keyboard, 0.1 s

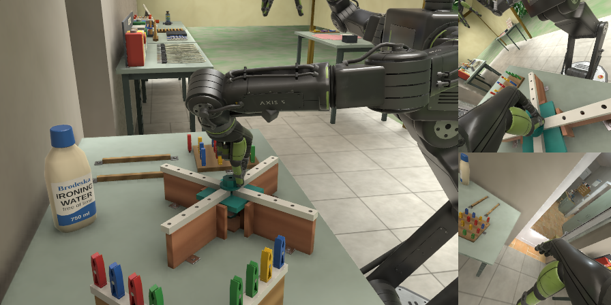R 180 79 1441, 0 100 0, -100 0 1, 96, tips 15 -12 123, 21 106 124, 4 106 125, -13 107 122, -28 104 102. L 20 357 749, 2 100 -1, -37 0 -93, 0, tips 21 -37 125, 18 -44 122, 6 -45 63, -11 -43 56, -22 -42 51. Base. Camera 464, 0 38 93, 100 0 0

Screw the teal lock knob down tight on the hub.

L> d3 r1 s1 thumb -1 2 4 index -1 -2 3
